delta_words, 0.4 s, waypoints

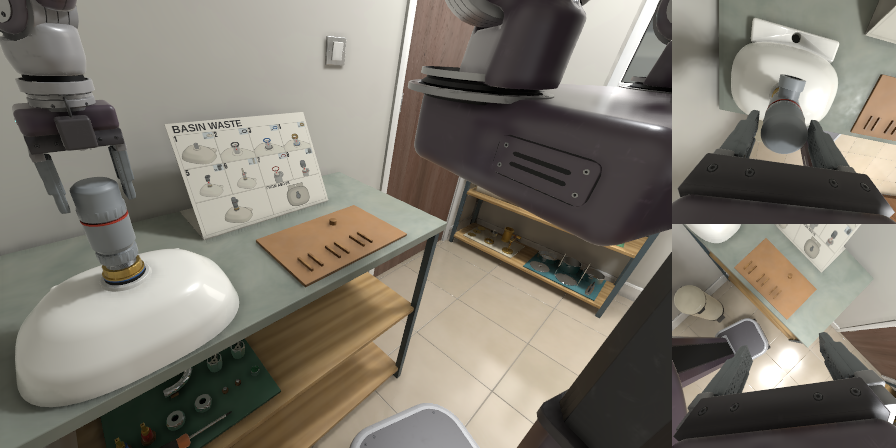R 339 40 687, -42 90 10, -9 -15 98, 94. L -329 205 398, -1 100 0, 73 0 68, 67. Camera 458, 3 50 86, 100 -6 0

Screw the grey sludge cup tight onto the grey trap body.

R right 0 tipaway 0 L right 0 ccw 5
